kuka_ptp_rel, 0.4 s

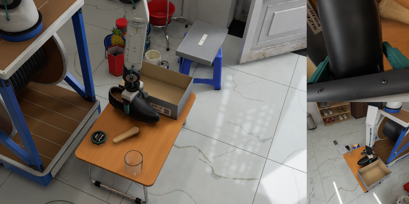R joints -25 83 104 -1 -7 32, 620 149 376, 0 0 -100, -11 -99 0, 94. Camera 1188 -876 1749, -27 60 -76, 91 42 1

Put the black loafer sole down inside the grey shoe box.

PTP_REL {A1 0.09, A2 -7.92, A3 7.11, A4 -0.17, A5 0.81, A6 0.08}
GRIP(84.0)
